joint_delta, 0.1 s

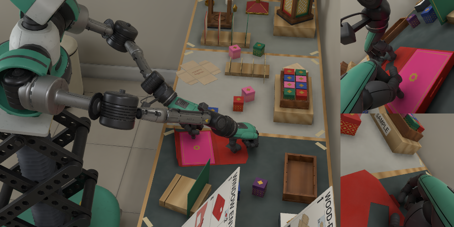R joints 101 24 -125 63 94 -17 16, 700 -108 0, 14 3 -99, 86 49 14, 11, tips 17 28 107, 18 65 107, 6 44 75, -10 41 66, -22 39 59. L joints 60 26 -75 104 15 -60 57, 530 -59 14, 23 -12 -97, -88 41 -26, 0, tips 36 -82 88, 17 -49 125, 6 -44 74, -10 -40 66, -22 -38 60. Torso joints 217. Base. Camera 507 -1488 1262, -3 78 -63, 100 2 -2

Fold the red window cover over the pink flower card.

R494499504495507498488499t500499501i500496499m500500499r500500499l500500499 L496496494487503503497500t499499499i501504499m500500500r500500500l500500500 B500500500
